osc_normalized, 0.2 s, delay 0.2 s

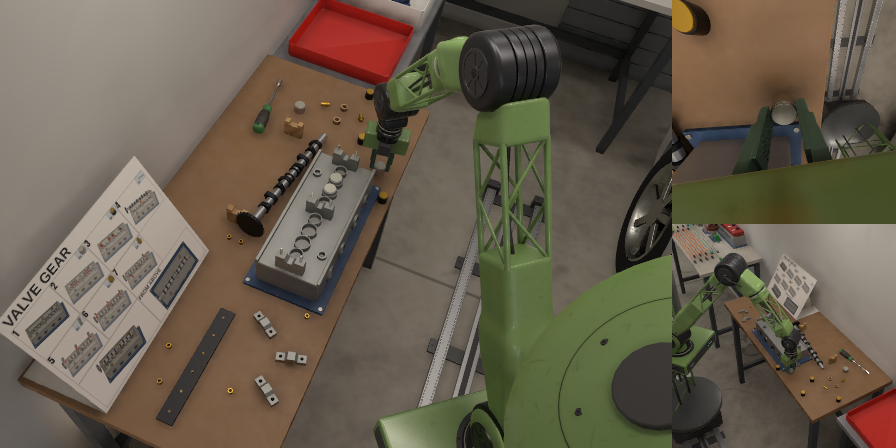R 796 17 34, 0 0 -100, -48 -88 0, 31. Base. Camera -128 548 1205, 53 -25 -81, -29 -95 11

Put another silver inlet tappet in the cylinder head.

[0.000, 0.000, 0.238, 0.000, 0.000, 0.000, 0.64, 0.000, 0.000, 0.000]
